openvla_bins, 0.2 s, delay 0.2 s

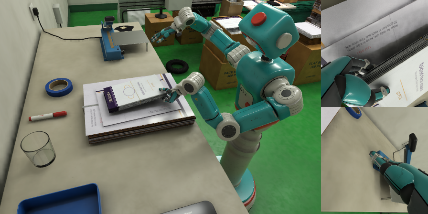R 16 -295 1024, -12 72 68, -97 -24 9, 24, tips 45 58 57, 21 88 71, 3 95 73, -14 90 70, -31 75 62. L 3 -55 849, -76 -31 57, -10 -81 -58, 18, tips 10 -17 82, 15 -45 83, 3 -45 83, -9 -44 80, -18 -40 72. Camera 625, 4 -74 -67

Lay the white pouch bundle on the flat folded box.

128 128 128 128 128 128 96 128 128 128 128 128 128 128 128 128 128 128 128 128 128 128 129 130 128 113 139 115 153 128 133 128 127 122 127 128 122 127 128 121 128 128 120 128
